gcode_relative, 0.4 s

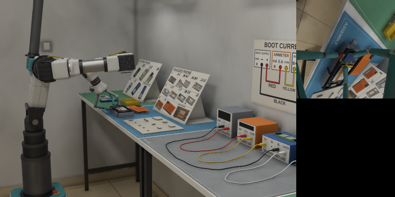R 488 16 18, 54 -1 -84, 84 -1 54, 45, tips 0 -29 168, 25 15 167, -25 15 168. Base. Camera -232 -2102 518, 40 90 -19, 91 -41 0

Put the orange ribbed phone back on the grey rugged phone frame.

G91 G1 X5.4 Y-0.2 Z0.0 A0.0 B0.0 C0.0 S45.1
